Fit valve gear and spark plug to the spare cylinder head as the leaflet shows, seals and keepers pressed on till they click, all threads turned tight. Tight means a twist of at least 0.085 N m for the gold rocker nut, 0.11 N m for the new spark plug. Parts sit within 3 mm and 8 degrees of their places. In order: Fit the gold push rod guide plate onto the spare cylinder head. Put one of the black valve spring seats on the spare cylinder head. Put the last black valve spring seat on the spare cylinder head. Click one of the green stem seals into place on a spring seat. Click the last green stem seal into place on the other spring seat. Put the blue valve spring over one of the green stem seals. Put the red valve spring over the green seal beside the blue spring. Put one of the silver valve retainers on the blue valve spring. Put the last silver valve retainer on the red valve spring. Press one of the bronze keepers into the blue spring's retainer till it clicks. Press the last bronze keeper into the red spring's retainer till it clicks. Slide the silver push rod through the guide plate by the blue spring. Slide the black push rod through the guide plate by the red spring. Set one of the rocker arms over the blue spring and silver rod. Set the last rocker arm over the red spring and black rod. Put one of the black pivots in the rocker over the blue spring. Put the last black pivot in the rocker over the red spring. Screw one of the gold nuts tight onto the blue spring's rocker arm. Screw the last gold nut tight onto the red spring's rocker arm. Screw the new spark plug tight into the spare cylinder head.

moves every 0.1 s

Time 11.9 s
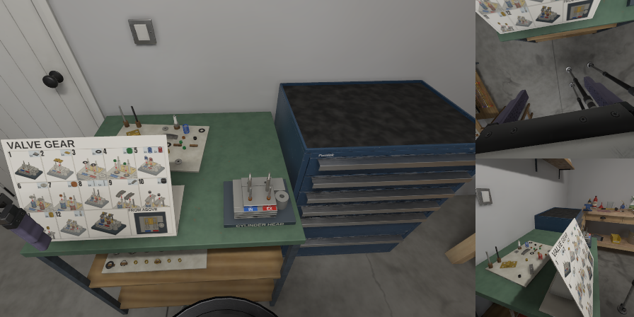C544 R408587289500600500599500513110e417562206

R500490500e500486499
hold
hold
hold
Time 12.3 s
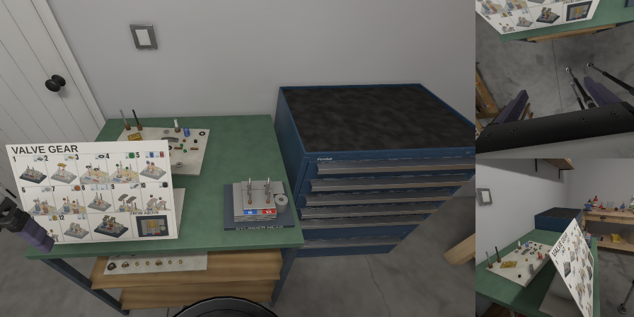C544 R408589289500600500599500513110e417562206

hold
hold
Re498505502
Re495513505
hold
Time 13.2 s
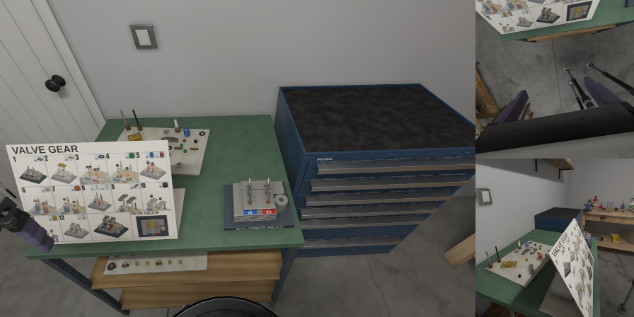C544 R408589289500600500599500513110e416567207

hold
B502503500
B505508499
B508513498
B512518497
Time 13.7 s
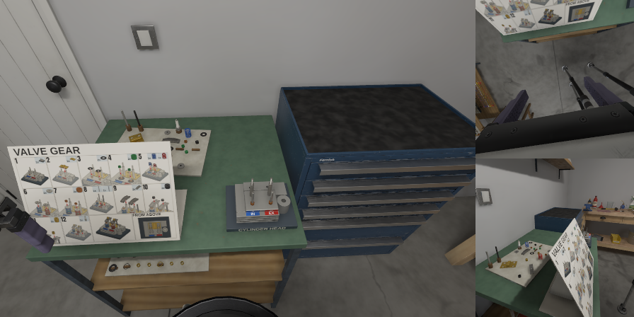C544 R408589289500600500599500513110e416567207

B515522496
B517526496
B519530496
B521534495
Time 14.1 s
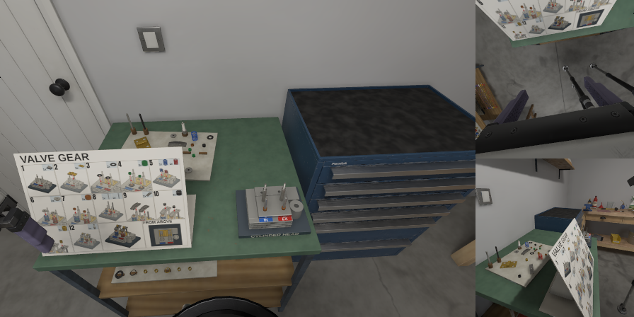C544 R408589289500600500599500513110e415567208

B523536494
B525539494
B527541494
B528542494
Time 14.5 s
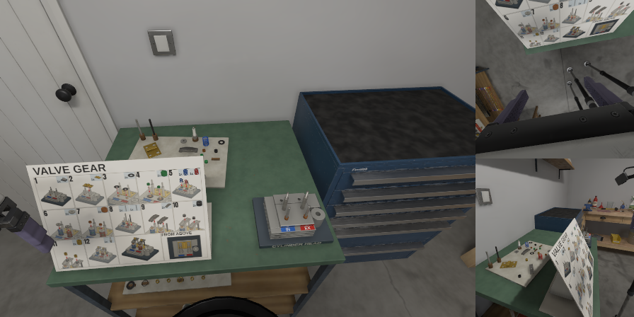C544 R408589289500600500599500513110e415567208

B528542493
B528543493
B528543493
R500500500 B527542494
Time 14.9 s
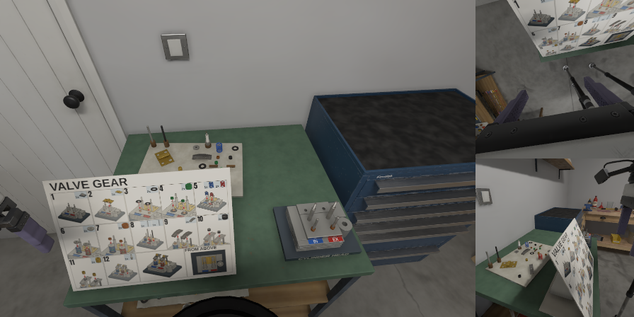C544 R408589289500600500599500513110e416567208

B526541494
B525539494
B523536494
B521533495
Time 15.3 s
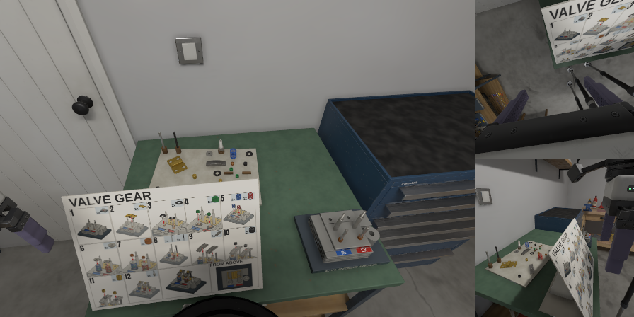C544 R408589289500600500599500513110e416567207

B519530496
B517526496
B515522496
B512517497
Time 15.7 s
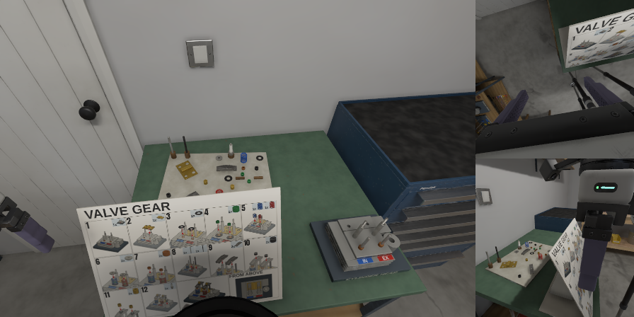C544 R408589289500600500599500513110e416567207

B508512498
B505508499
hold
hold
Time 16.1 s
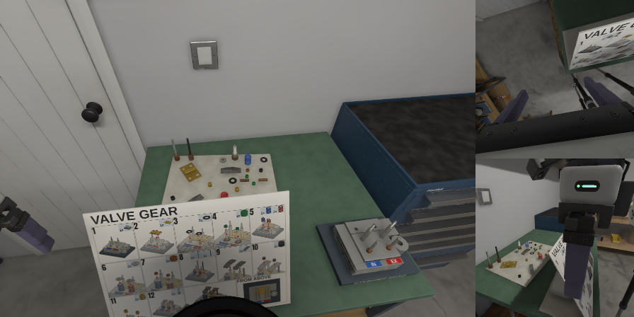C544 R408589289500600500599500513110e416567207

hold
hold
hold
R500491502500499500460e503485499
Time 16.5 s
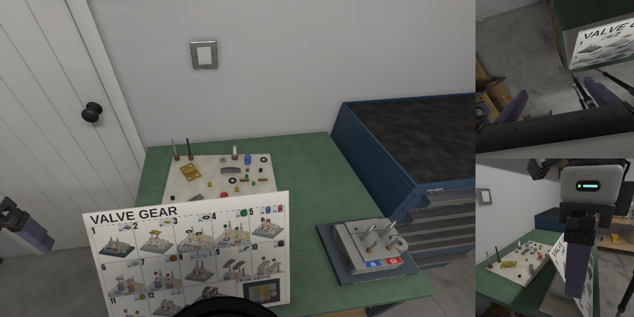C544 R408589289500600500599500513110e416567207

R503484506500497500460e506469501
R509492521500489500460e507457508
R515506537500480500500e500464521
R518515546500475500500e493476532
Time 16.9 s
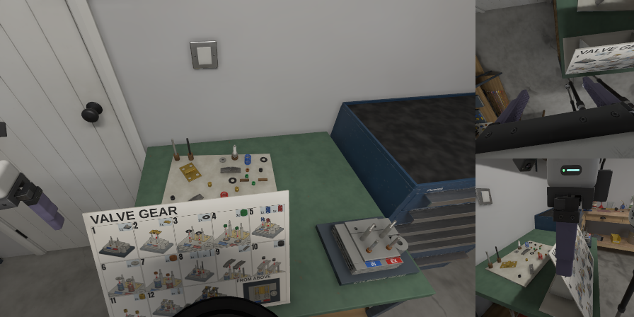C544 R412587298500600499596500529099e417552212

R520519548501474500460e489488538
R520520548501474500460e487497543
R521520549501474500460
R521520549501474500473
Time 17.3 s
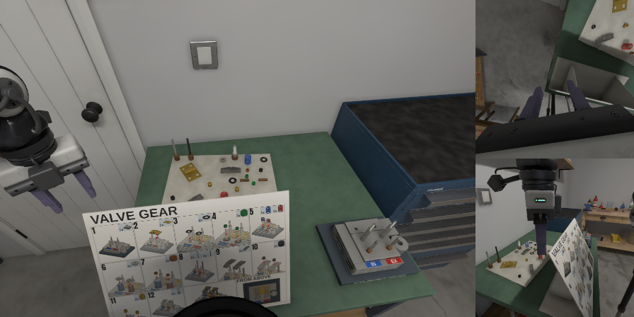C544 R421595319501600499577500564041e412548230

R520520549501474500500
R520520549501473500500e493508551
R520520549501473500500e495511552
R520520549500474500500
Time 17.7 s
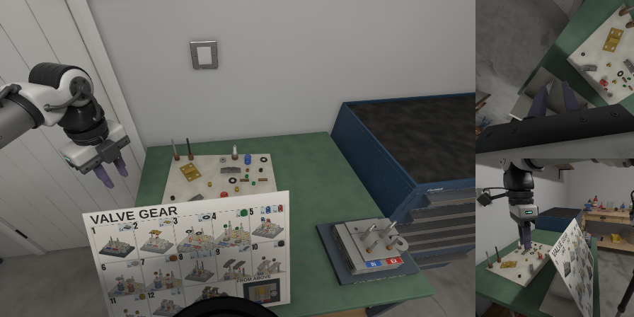C544 R429604340501600500546500589029e410549252

R520520548500474500500
R520520549501474501500
R520520549501474501500e511504549
R520520549501474500500e514505549
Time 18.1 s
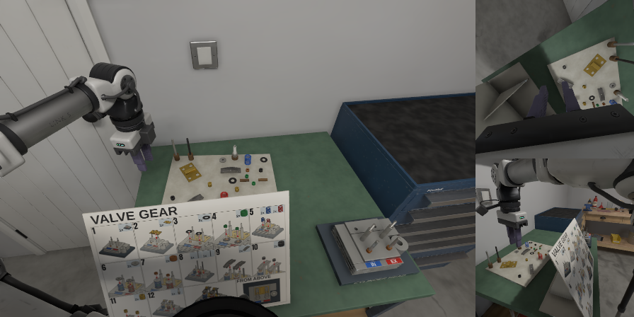C544 R438612361500600499509501600029e414551274

R520520548501473500500e517507548
R521520549501473500500e520510549
R521520549501474500500e522512547
R519519547501475500500e524513544
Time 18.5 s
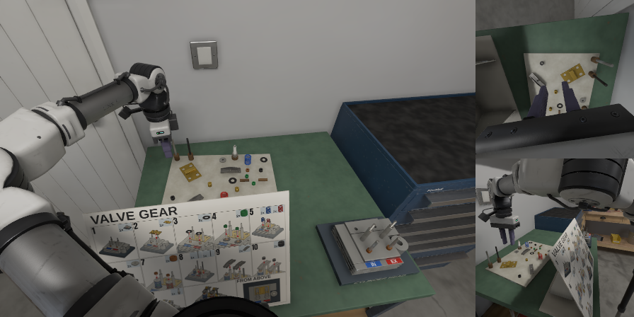C544 R447621381500600499469501595029e422555295

R517518542501477500500e524514539
R513514531501483500500e519511528
R508509519501490500500
R504504510501495500500
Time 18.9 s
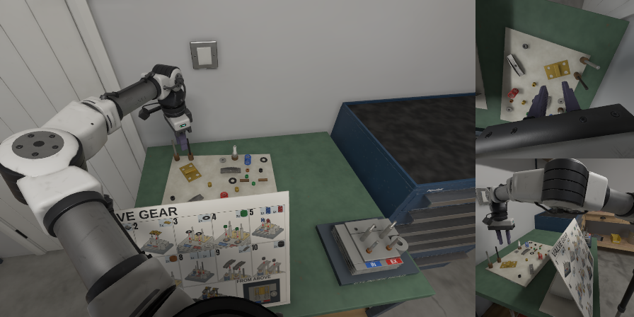C544 R453627395501600500446501584029e431560308

R502502505500497501500
hold
R500500501500500500500
hold
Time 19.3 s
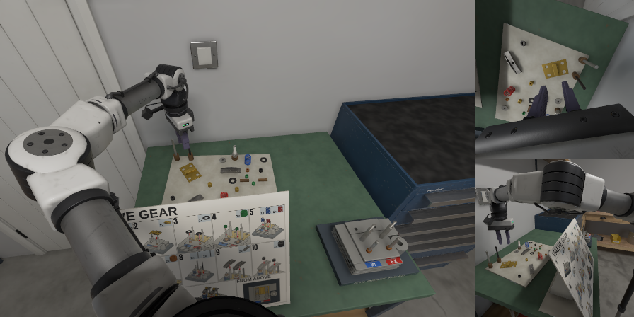C544 R453627396500600500444500583029e432560310

R500500500
hold
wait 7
R500508500500500500494
R499518500
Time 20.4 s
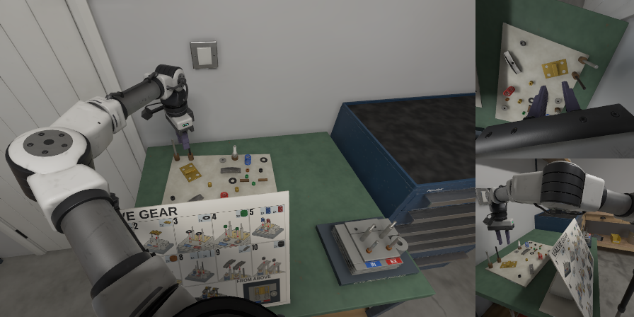C544 R453628397500600500444500583029e432561310

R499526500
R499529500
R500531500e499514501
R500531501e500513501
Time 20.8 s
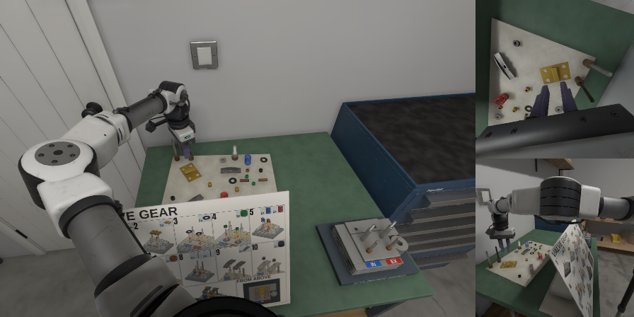C544 R453641396500600500444500583023e431567311

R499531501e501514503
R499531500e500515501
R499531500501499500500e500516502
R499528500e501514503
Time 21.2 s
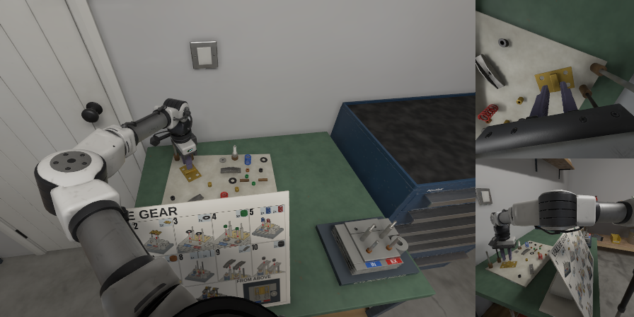C544 R453654397500600500443500582023e431574312

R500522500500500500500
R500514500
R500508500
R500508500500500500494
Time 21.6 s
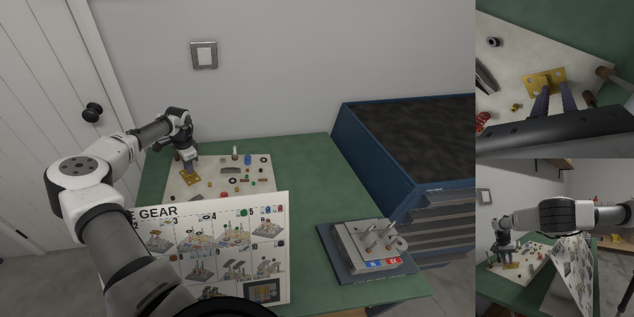C544 R452659397500600500443500582023e432577313

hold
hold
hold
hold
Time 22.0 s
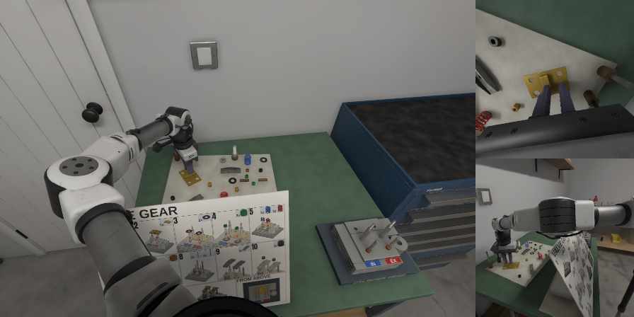C544 R453659397501600499443501582017e432577313

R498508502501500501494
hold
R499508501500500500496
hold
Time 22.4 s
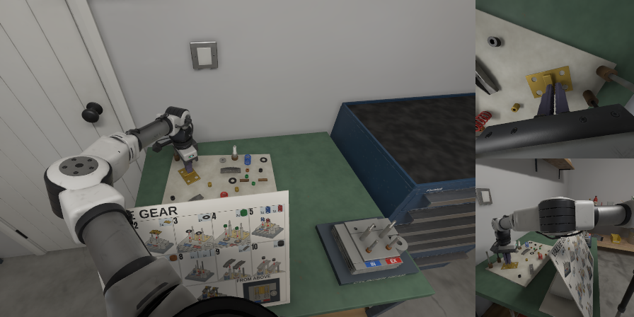C544 R453659397501600499443501582005e432577313

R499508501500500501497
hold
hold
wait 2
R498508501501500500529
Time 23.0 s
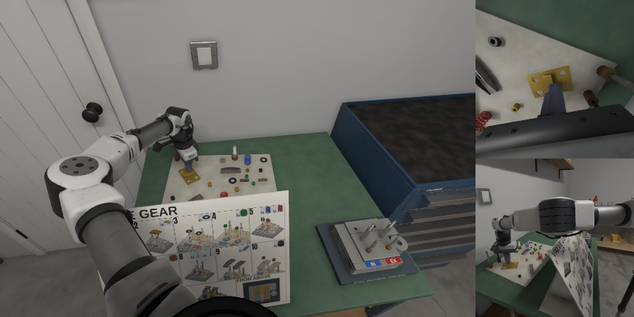C544 R453659397500600499444501583000e432577313

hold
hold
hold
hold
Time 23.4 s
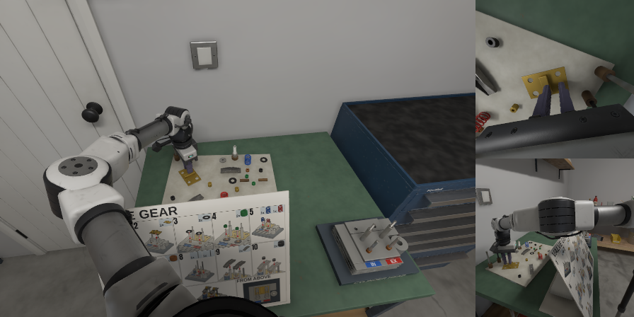C544 R452659397501600500444500583024e432577313

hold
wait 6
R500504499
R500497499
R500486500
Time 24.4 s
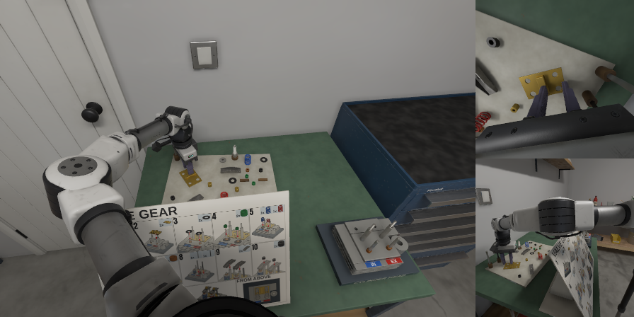C544 R453659396501600500444501583029e432576312

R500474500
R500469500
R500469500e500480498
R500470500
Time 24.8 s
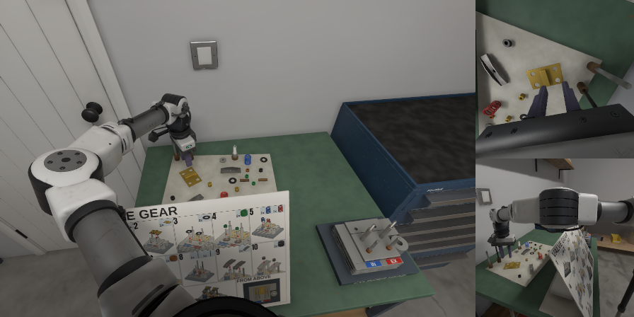C544 R453647397500600500444500583029e431570311

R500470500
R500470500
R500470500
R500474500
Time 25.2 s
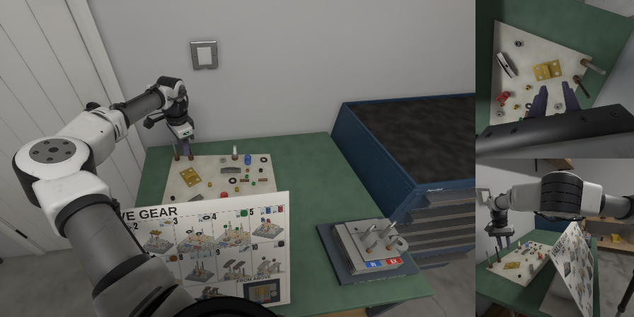C544 R452634397500600500444500583029e431564310

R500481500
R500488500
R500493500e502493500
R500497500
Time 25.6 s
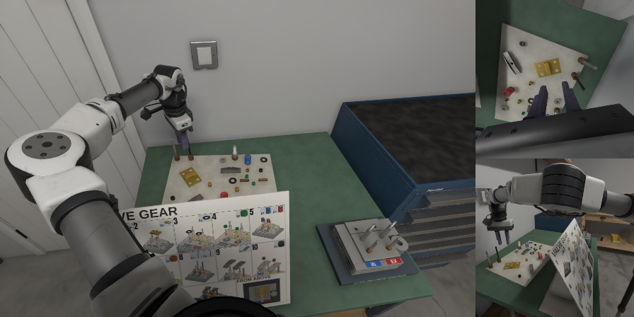C544 R453627397500600500444500583029e431560309

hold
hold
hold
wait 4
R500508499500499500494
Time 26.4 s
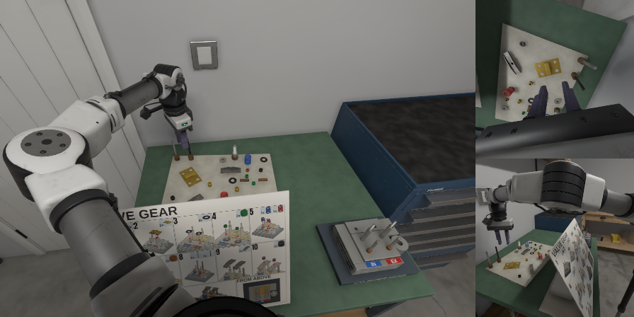C544 R452627397500600500443500583029e431560309

R501518497
R501526495
R501530494
R501531494e496512499
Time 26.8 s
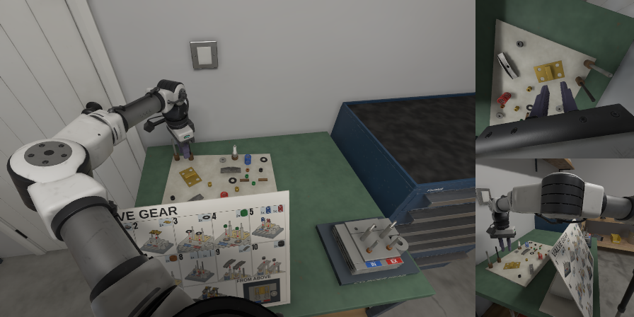C544 R453639394500600500443500582023e430565309

R501531493e496511498
R501531494e497514500
R501532494e497515499
R501530494e498513500
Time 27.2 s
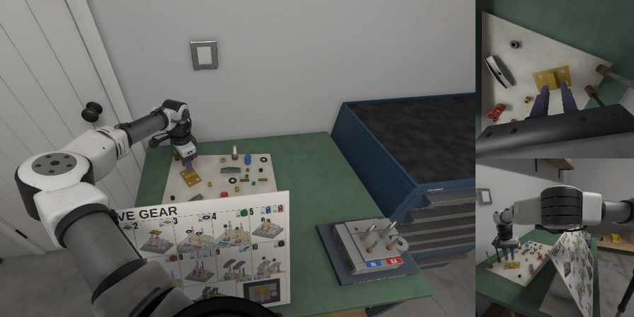C544 R453651392500600500443500582023e428570308

R501528494500499500500
R500522497
R500516499
R500508500
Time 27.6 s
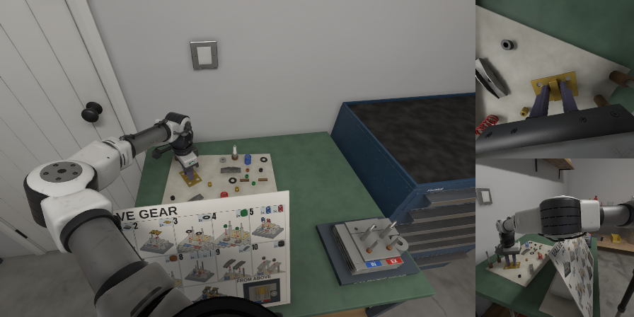C544 R454661390500600500442500582023e428575308

hold
hold
R500500500500500500494
hold
hold
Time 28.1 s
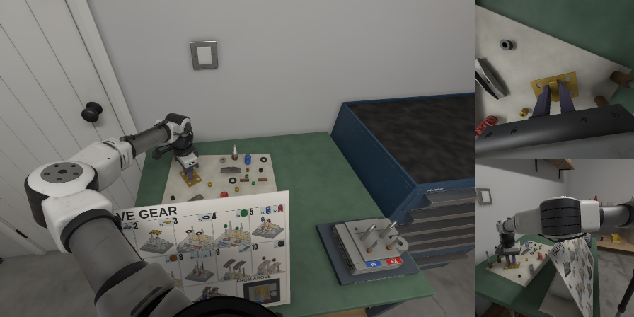C544 R454661391500600500442500582017e428576308

R500500500500500500494
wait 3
R500500500500500500494
hold
hold
R500490500
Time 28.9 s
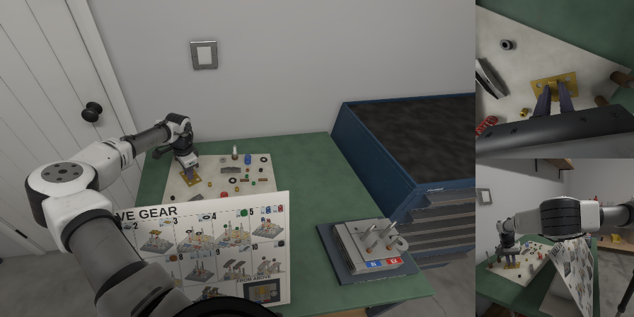C544 R454661391500600500442500582016e428576308

R500479500
R500465500e498480495
R500454500e499474495
R500447500e500472495
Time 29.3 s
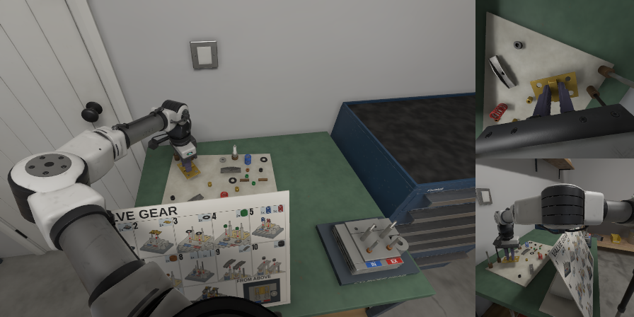C544 R453647391500600500442500582015e427568307

R503447499500501500500e501473495
R515456493500507500500e501477495
R528469487500513500500e501481495
R540482482500517500500e502485497
